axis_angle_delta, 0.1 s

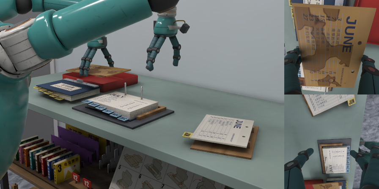R 506 -300 193, 0 0 -100, -100 -1 0, 115, tips 0 -57 146, 12 96 135, -12 56 147. L 542 58 114, -1 -1 -100, 99 11 -1, 126, tips 0 83 141, 12 -82 142, -12 -82 142. Base. Camera -365 -964 406, 72 63 -28, 66 -75 1

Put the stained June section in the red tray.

right position: 0.0 0.0 0.0; gripper: 11.5; thumb: 0.0 0.0 0.0; index: 0.0 0.0 0.0; middle: 0.0 0.0 0.0
left position: 1.5 5.3 0.2; rotation: 0.29 -0.12 0.95 1.6; thumb: 0.0 -0.8 0.4; index: 0.0 0.6 0.3; middle: 0.0 0.7 0.3
base: 0.0 0.0 0.0
